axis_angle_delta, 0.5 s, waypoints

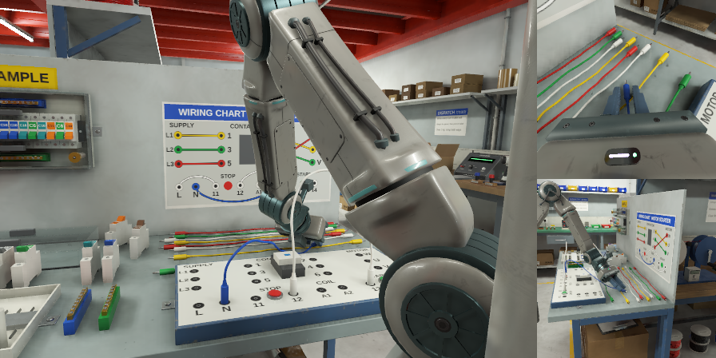R 544 -178 19, 43 -69 -58, -84 -54 1, 21. Base. Camera -118 289 292, 88 -45 -14, -45 -89 2

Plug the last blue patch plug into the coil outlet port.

position: 0.0 0.0 0.4; rotation: 0.90 0.38 -0.20 0.1; gripper: 0.0
base: 0.0 0.0 0.0
